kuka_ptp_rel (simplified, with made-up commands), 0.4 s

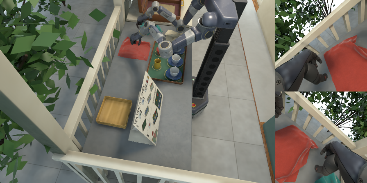R joints -11 31 4 93 -5 -86 4, 568 -142 154, 0 0 -100, 100 2 0, 26, tips 15 19 125, 15 75 125, 6 44 74, -10 40 66, -21 39 60. L joints 29 76 -94 86 43 -67 66, 585 89 153, 0 0 -100, -100 0 0, 25, tips 15 -19 125, 15 -75 126, 6 -43 74, -10 -40 66, -21 -39 60. Torso joints 631. Base. Camera 356 1351 1270, 9 -56 -82, -99 -16 0

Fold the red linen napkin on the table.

R: PTP_REL {A1 0.32, A2 -0.61, A3 -0.41, A4 -12.00, A5 2.64, A6 12.91, A7 -2.94}
R: GRIP(21.5)
R: SET_thumb({thumb_x 0.1, thumb_y 3.0, thumb_z -0.5})
R: SET_index({index_x 0.5, index_y -3.7, index_z -0.6})
R: SET_ring({ring_x -1.0, ring_y -0.1, ring_z 0.8})
L: PTP_REL {A1 0.10, A2 -5.30, A3 -4.37, A4 -7.40, A5 -4.21, A6 9.22, A7 -1.87}
L: GRIP(22.9)
